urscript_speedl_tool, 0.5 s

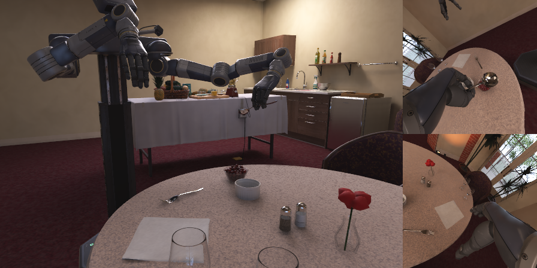R -185 14 848, 0 100 0, 39 0 -92, 96, tips 15 -12 123, 21 106 124, 4 106 125, -13 107 122, -28 104 102. L 237 125 1143, -9 100 4, 70 3 71, 0, tips 21 -50 120, 21 -57 123, 8 -33 95, -11 -44 110, -28 -83 109. Camera 409, 0 20 98, 100 1 0

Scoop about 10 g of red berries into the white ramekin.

speedl(in_tool([0.000, 0.001, -0.001, 0.00, 0.00, 0.00]), a=5) # right
rq_move(0) # right
set_thumb([0.000, 0.000, 0.000]) # right
set_index([0.000, 0.000, 0.000]) # right
set_middle([0.000, 0.000, 0.000]) # right
set_ring([0.000, 0.000, 0.000]) # right
set_little([0.000, 0.000, 0.000]) # right
speedl(in_tool([-0.001, -0.001, -0.002, 0.00, 0.00, 0.00]), a=5) # left
rq_move(255) # left
set_thumb([0.000, 0.000, 0.000]) # left
set_index([0.000, 0.000, 0.000]) # left
set_middle([0.000, 0.000, 0.000]) # left
set_ring([0.000, 0.000, 0.000]) # left
set_little([0.000, 0.000, 0.000]) # left
